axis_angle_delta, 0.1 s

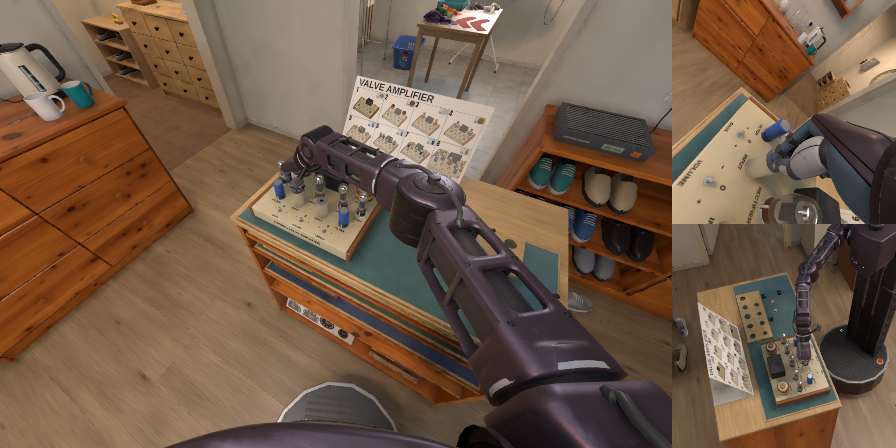R 620 151 131, 8 -6 -99, 55 84 0, 0, tips 13 35 104, 20 41 105, 5 42 105, -8 34 55, -18 33 50. Base. Head 5 52. Camera 127 5 611, 61 5 -79, 8 -100 0

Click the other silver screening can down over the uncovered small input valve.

position: -0.1 -0.1 -1.3; rotation: -0.88 0.19 -0.43 0.2; thumb: 0.1 0.9 -0.3; index: -0.1 -0.5 -0.2; middle: -0.1 -0.4 -0.2; ring: 0.0 0.0 -0.3; little: 0.0 0.0 -0.2
base: 0.0 0.0 0.0
